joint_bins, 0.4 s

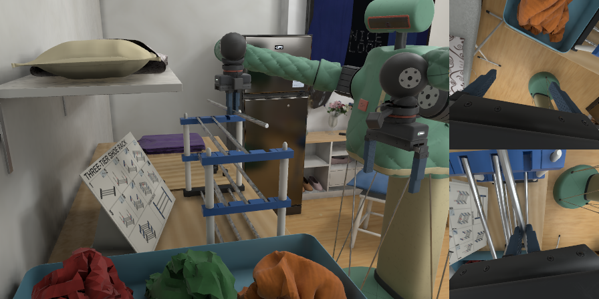R joints 105 30 -89 106 -76 94 -20, 699 4 347, 0 0 -100, -99 -13 0, 11. L joints 14 111 -12 123 108 -82 34, 529 563 305, 0 0 -100, 13 -99 0, 110. Torso joints 622. Base. Camera 1060 1151 590, -27 -92 -30, -96 28 -1

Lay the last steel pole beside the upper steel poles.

129 99 124 115 128 121 175 1 128 128 128 129 128 128 129 255 128 128 128 128
